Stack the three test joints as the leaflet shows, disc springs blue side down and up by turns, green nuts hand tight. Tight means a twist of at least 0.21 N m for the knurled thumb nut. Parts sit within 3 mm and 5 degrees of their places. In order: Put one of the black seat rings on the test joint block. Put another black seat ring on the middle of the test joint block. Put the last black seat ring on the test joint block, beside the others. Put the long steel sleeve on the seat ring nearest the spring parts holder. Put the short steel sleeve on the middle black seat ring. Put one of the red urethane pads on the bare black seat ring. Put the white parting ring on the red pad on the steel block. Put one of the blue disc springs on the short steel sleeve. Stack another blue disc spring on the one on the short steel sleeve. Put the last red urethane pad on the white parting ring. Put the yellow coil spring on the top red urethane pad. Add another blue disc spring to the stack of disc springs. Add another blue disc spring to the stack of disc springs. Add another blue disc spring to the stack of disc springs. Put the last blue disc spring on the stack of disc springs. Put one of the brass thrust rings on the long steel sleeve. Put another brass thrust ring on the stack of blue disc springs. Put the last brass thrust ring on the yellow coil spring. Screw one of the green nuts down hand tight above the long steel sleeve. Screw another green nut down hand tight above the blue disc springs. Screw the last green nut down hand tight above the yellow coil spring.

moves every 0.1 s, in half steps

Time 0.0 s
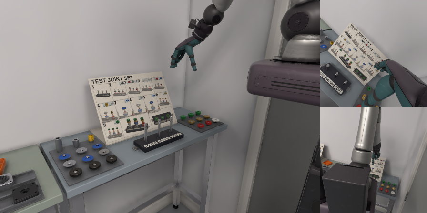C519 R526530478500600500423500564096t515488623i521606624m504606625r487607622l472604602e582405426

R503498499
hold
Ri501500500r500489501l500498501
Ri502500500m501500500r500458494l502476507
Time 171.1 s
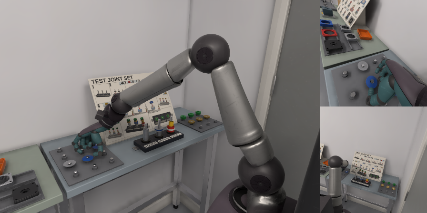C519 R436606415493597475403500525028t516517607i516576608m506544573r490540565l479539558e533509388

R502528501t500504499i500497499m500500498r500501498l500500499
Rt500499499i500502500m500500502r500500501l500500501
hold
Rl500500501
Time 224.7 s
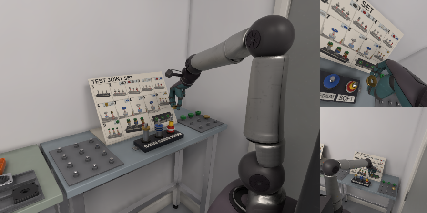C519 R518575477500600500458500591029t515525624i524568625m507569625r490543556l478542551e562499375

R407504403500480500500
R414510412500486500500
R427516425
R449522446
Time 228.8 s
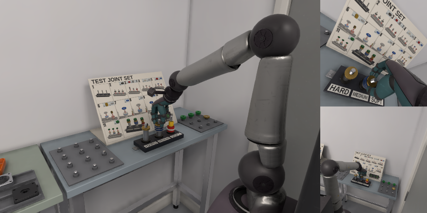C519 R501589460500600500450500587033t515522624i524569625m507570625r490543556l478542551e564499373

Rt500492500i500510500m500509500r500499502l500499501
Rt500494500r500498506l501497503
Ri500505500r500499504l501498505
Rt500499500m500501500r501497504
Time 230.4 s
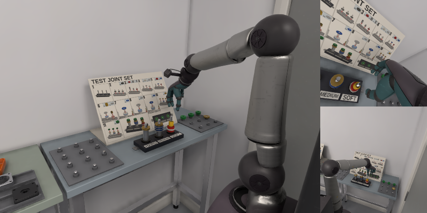C519 R520575478500600500460500592047t515516624i524578625m507578625r490540566l479539559e564499374

R603498596501526498500
R603498596501528498500
R603500596501528498500
R603500599502528501500
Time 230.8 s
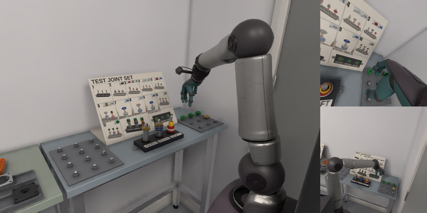C519 R535574493500600500473500596047t515516624i524578625m507578625r490540566l479539559e555500382

R602500597502528501500
R602500597502528501500
R601506595500526500500
R599518594500524500500
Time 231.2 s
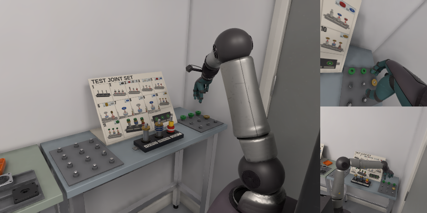C519 R555575512500600500491500600047t515516624i524578625m507578625r490540566l479539559e549505397

R595542586501522498500
R582568576503520499500
R563590557503516499500e496544578
R541598536e496538562
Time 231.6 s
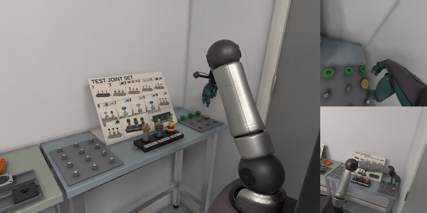C519 R567585523500600500501500600047t515516624i524578625m507578625r490540566l479539559e549512412

R522590518
R510570506
R504544500
R501522498
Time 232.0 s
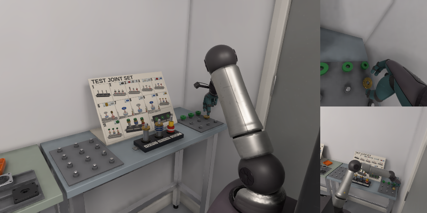C519 R570599526500600500503500600047t515516624i524578625m507578625r490540566l479539559e549516418

R501508498500500500500
R499500497
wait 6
R499498497
hold
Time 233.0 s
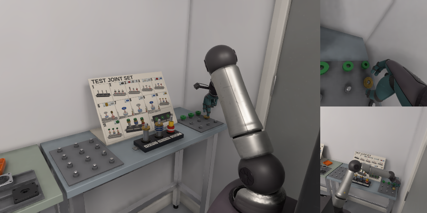C519 R570599526500600500503500600047t515516624i524578625m507578625r490540566l479539559e549516419

hold
hold
R502510497
R500520496
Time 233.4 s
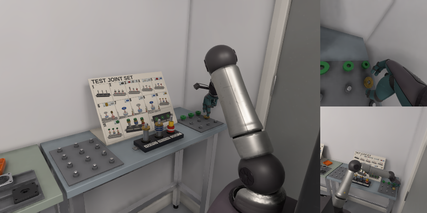C519 R569600526500600500503500600047t515516624i524578625m507578625r490540566l479539559e549516418

R500530496
R499528497
R501520498
hold
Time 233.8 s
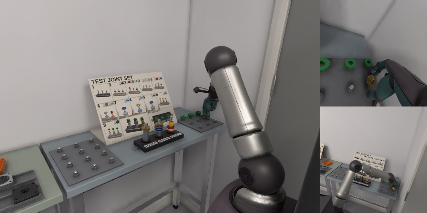C519 R569604525500600500503500600047t515516624i524578625m507578625r490540566l479539559e549517420

hold
hold
hold
Rt500511500i499489500m500489500
Rt500504500i499498500m500499500
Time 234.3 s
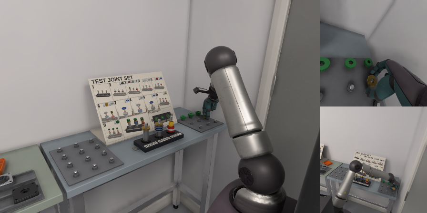C519 R569605525500600500503500600037t515520624i524572626m507573625r490540566l479539559e549517420

Rt500503500i500497500m500497500
Rt500504500i500495500m500495500
Rt500504500i500495500m500495500
Rt500504500i500495500m500495500
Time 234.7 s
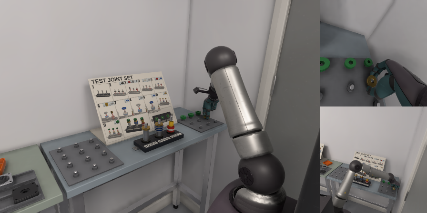C519 R569605525500600500503500600032t515523625i524569626m507570625r490540566l479539559e549517420

Ri500499499m500499499
R501498498t500507499i500497499m500497499r500500498l500500499
Rt501511497i499495498m500496498r500500497l500500497
Rt501511497i499494499m499495499
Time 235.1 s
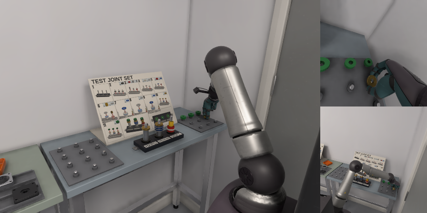C519 R569605525500600500503500600029t515525624i524569625m507569625r490540564l479539558e549517420

R501494498t501511497i499493499m499494498r500500497l501500497
R501484498r500500497
R501470498l501501498
R501452498r500500497l500500498
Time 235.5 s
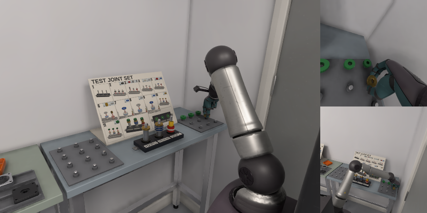C519 R569602525500600500503500600029t515525624i524568625m506568625r490540561l479540555e549517419

R496430495500498500500
R490406489500496500500r500501497l500500498
R477394473500490500500
R460392455500484500500
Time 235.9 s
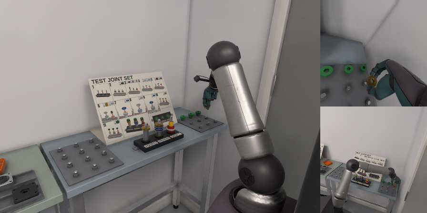C519 R567587523500600500499500600029t515525624i524568625m506568625r490541558l479540553e549513414

R441408436500478500500t500511498r500501498l500501499
R424432421500472500500
R415458410500470500500
R408478406499468502500m501495499r499501499l500501499e517466414
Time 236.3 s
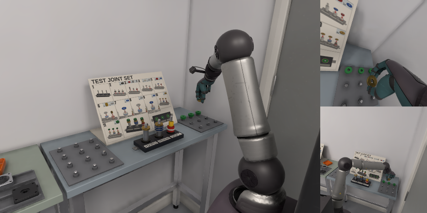C519 R554576510500600501484499599029t515524624i524568625m506568625r490542557l478541552e551506400

R407490403500466500500
R407496403500466500500
R407498403500466500500
R407500403497468501500
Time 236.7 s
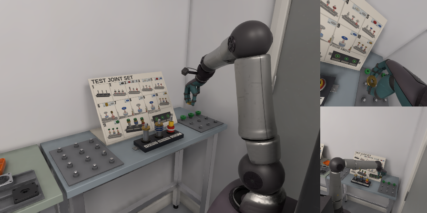C519 R538575494500600501464499593029t515524624i524568625m507569625r490542556l478542551e556501385

R407500403497472501500
R406502402497476501500
R411506408500482500500
R419512418500488500500
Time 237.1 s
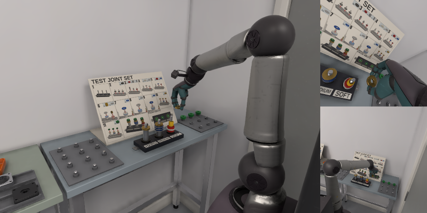C519 R522576478500600500452500588029t515524624i524568625m507569625r490542556l478542551e563499376

R439518435
R460524458t502512497r500501500
R479522477
hold
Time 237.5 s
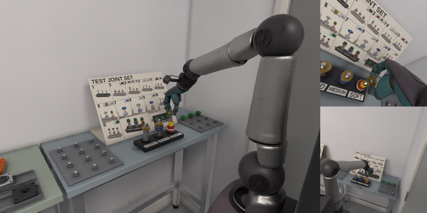C519 R515580471500600500451500587029t515525624i524568625m507569625r490543556l478542551e566498373

hold
hold
R503500499
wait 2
R503502499
R502506501
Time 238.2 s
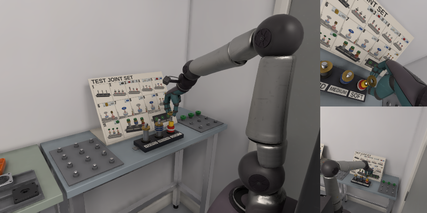C519 R515580471500600500451500587029t515525624i524568625m507569625r490543556l478542551e566498373

R502510501
R500512500
R501512498
R501512498
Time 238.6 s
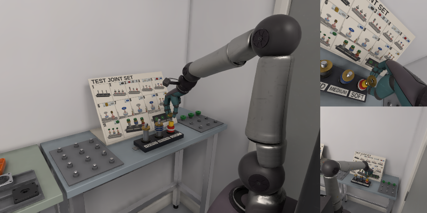C519 R515582471500600500451500587029t515525624i524568625m507569625r490543556l478542551e565499374

R501512498
R501512498
R501512498
R503512499
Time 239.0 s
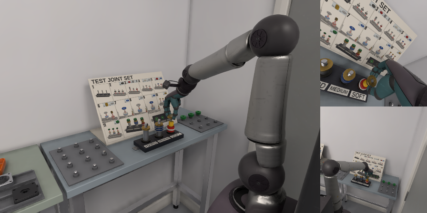C519 R515585471500600500451500587029t515525624i524568625m507569625r490543556l478542551e564499374

R502512501
R502512501
R500512500
R501512498
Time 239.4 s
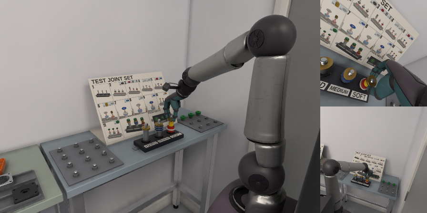C519 R515587471500600500451500587029t515525624i524568625m507569625r490543556l478542551e563499375

R501512498
R503510499
R503508499
hold
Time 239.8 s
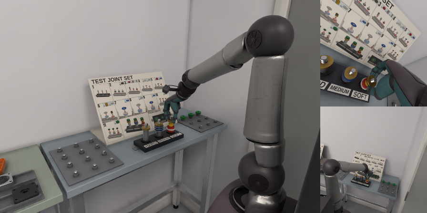C519 R515589471500600500451500587029t515525624i524568625m507569625r490543556l478542551e562499375

hold
hold
hold
hold
R502500501
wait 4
R503500499t502510498m499495498
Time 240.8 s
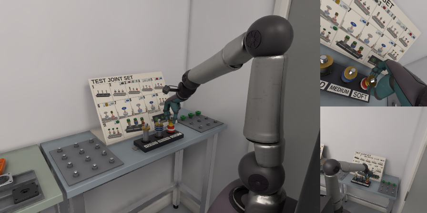C519 R515589471500600500451500587029t515525624i524568625m507569625r490543556l478542551e562499376

Rt501504499i500497499m500498499
Rt500499500i500501500m500501500
Rt499498500i500503500m501503500
Rt499496500i500505500m500505500
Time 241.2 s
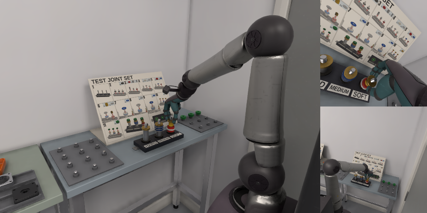C519 R515589471500600500451500587033t516522624i524571625m507570625r490543556l478542551e562499376

Rt499493500i500508500m500508500r500499502l500499501
Rt500495500i500506500m500506500r500500504l501498505
Rt500497500m500503500r501497505l500499504
Rr500498506l500499503
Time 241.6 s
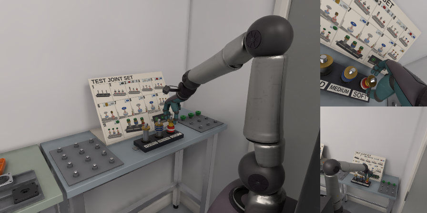C519 R515589471500600500451500587045t515517624i524577625m507577625r490542560l478540555e562499376

Rr500500504l500500502
Rr500501503
R501490498r500500502l501500502
R503478499
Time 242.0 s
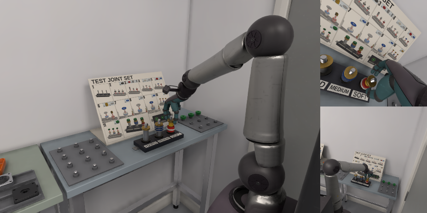C519 R515589471500600500451500587046t515517624i524577625m507577625r490541564l478540557e562499376

R503462499r500499501l500500502
R503450499r500500501l500500502
R500448500r500500501
R500454500
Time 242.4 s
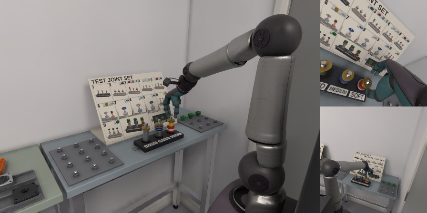C519 R515581471500600500451500587046t515517624i524577625m507577625r490540566l478540559e565498373

R501472498
R503484499
hold
hold
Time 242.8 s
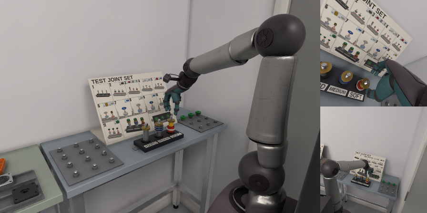C519 R515578471500600500451500587046t515517624i524577625m507577625r490540566l478540559e567498373

hold
R500500500
Rt500496501i499505501m499493497
Rt500486501i496516501m498479485
Rt500477500i494522500m499469466
Rt500476498i493519498m500476458
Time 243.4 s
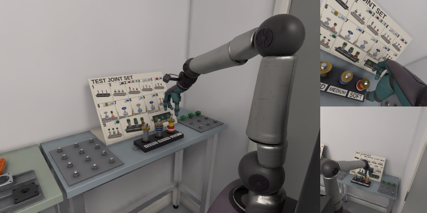C519 R515578471500600500451500587055t515504625i520593627m505555608r490540566l478540559e567498373

Ri495513497m501489467
Rm501498487
Rm501500494
hold
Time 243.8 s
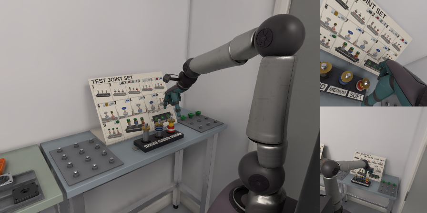C519 R515578471500600500451500587072t515488623i516606624m506544577r490540566l478540559e567498373

R503496502t500507501i499493501
R506488509t500511502i499488502
R512482522t500515501i500484501
R521480546500498500500t500512500i500487500
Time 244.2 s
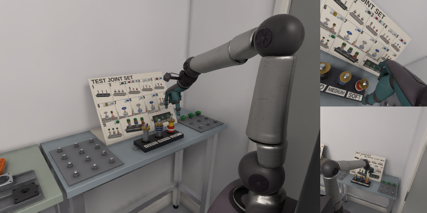C519 R515577472500600500451500587059t515496625i515596625m507544574r490540566l478540559e566498373

R532486570500496500500t500510500i500489500
R542490595500494500500t500511500i500488500
R548494608500492500500t500502500i500499500
R552498616502488501500t500505500i500496500m500500499r500500499
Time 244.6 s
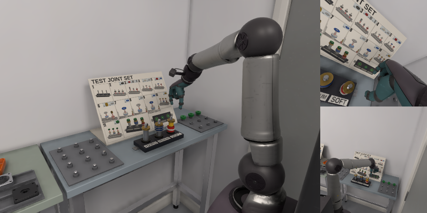C519 R521575487501600500448501586036t515511625i515580625m507544574r490540566l478540559e558500382

R552506616502486501500i500496500m499500500r500499500e451532604
R552518616502484501500t500503500i500495500r500499500
R549536609502486501500t500503500i500497500r500500501
R543560596502486501500t500504500r500501500
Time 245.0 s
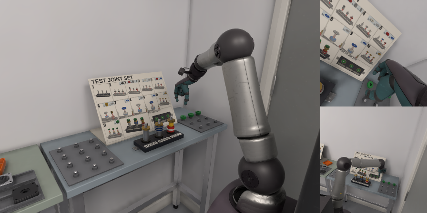C519 R530578507500600500441500581032t515514625i515577625m506544574r490540566l478540559e551506400

R536578575501488503500
R524588548i500496500
R514584526500496500500i500499500
R506568509t500501500
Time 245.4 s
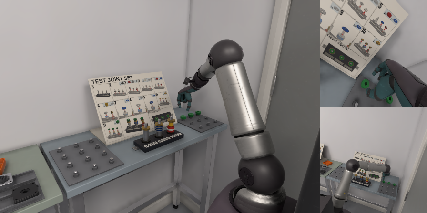C519 R535592517500600500437500577028t515517625i515575625m506544574r490540566l478540559e551513414

R503546502
R501524498
R501510498502500501500
hold
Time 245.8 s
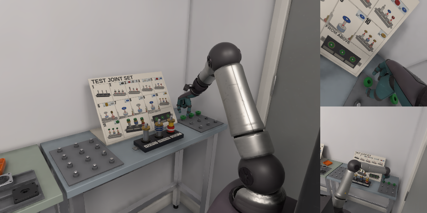C519 R535598517500600500436500577027t515518625i515576625m506544574r490540566l478540559e551514416

R501498498
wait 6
R499498497
hold
hold
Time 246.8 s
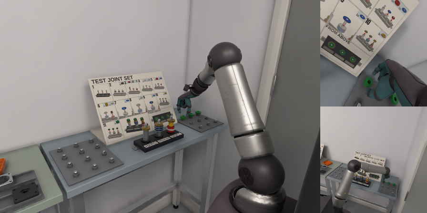C519 R535598517500600500436500577027t515518625i515576625m506544574r490540566l478540559e551514416

R501498498
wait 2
R501510498
R501520498
R501530498
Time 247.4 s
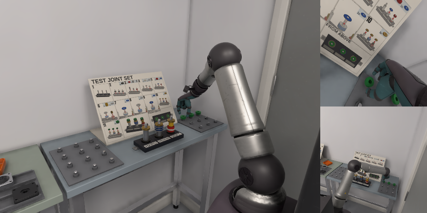C519 R535600517500600500436500577027t515518625i515576625m506544574r490540566l478540559e551514416

R501528498
R501520498
hold
hold
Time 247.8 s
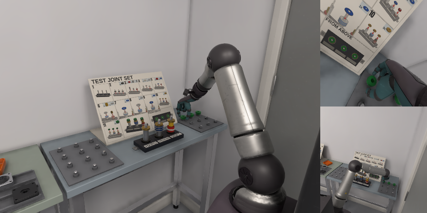C519 R535603517500600500436500577027t515518625i515576625m506544574r490540566l478540559e551515418

hold
Rt500507500i500494500
Rt500503500i500498500
Rt500507499i500493499m501500499r500500499l501500499
Rt500505500i500495500m501500500r500499500l501499500
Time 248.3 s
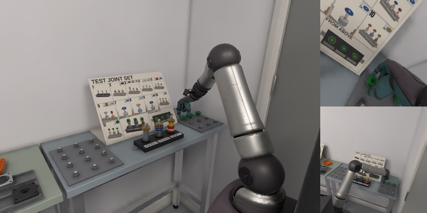C519 R535603517500600500436500577022t515522625i515573626m506544574r490540566l478540559e551515418

Rr500499500
Rt500504500i500496500m500500501
R501498498t500502499i500498499r500501500
Rt500506498i500494498m500500499r500501499l500501499
Rt500510497i501490497m500500497r500500497l500500497
